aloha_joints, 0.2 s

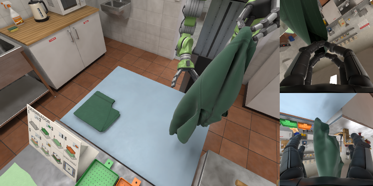R joints -13 -18 39 115 163 99 48, 531 -31 1159, 71 41 -57, -50 86 0, 126, tips 18 -74 147, 18 74 147, -18 74 147, -18 -74 147. L joints -15 50 51 70 119 129 11, 673 100 1574, 93 0 -37, 21 82 53, 0, tips 17 1 142, 18 -9 147, -18 -8 146, -18 4 143. Torso joints 826. Base. Camera 1151 22 1764, -55 -32 -77, -51 86 1
[-0.269, 0.870, 0.894, 1.226, 2.070, 2.259, 0.187, 0.00, 0.017, 0.001, 0.142, 0.018, -0.009, 0.147, -0.018, -0.008, 0.146, -0.018, 0.004, 0.143, -0.233, -0.320, 0.687, 2.014, 2.847, 1.737, 0.832, 1.00, 0.018, -0.074, 0.147, 0.018, 0.074, 0.147, -0.018, 0.074, 0.147, -0.018, -0.074, 0.147, 0.826, 0.000, 0.000, 0.000]

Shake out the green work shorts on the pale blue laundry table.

[-0.272, 0.871, 0.892, 1.229, 2.060, 2.263, 0.209, 0.00, 0.018, -0.019, 0.129, 0.018, 0.031, 0.118, -0.018, 0.031, 0.118, -0.018, -0.028, 0.120, -0.233, -0.321, 0.687, 2.015, 2.847, 1.736, 0.832, 1.00, 0.018, -0.074, 0.147, 0.018, 0.074, 0.147, -0.018, 0.074, 0.147, -0.018, -0.074, 0.147, 0.826, 0.000, 0.000, 0.000]
